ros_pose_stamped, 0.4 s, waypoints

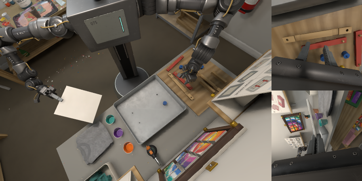R 384 -450 200, 63 71 -31, -14 -29 -95, 3. L 428 407 96, 0 -8 -100, -100 2 0, 40. Base. Camera 757 89 915, -39 -4 -92, 22 97 -14
right_pose: {position: {x: 0.3838, y: -0.4504, z: 0.1995}, orientation: {x: -0.770, y: 0.254, z: -0.231, w: 0.538}}
right_gripper: {position: 0.0030}
left_pose: {position: {x: 0.4282, y: 0.4066, z: 0.0963}, orientation: {x: 0.699, y: -0.714, z: 0.027, w: 0.026}}
left_gripper: {position: 0.0398}
base: {forward: 0.0000, left: 0.0000, turn_left: 0.000}

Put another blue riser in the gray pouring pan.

right_pose: {position: {x: 0.3835, y: -0.4499, z: 0.1995}, orientation: {x: -0.769, y: 0.255, z: -0.230, w: 0.540}}
right_gripper: {position: 0.0002}
left_pose: {position: {x: 0.3863, y: 0.4755, z: 0.0723}, orientation: {x: 0.678, y: -0.735, z: 0.003, w: 0.004}}
base: {forward: 0.0000, left: 0.0000, turn_left: -0.001}
